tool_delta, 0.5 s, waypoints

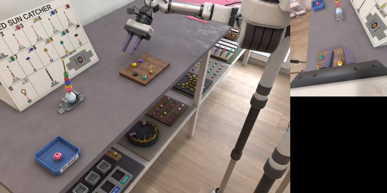R -55 591 985, -44 67 -60, -81 0 59, 31. Camera 696, 2 65 76, 100 -3 0

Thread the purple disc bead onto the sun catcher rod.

R425489473501499500503
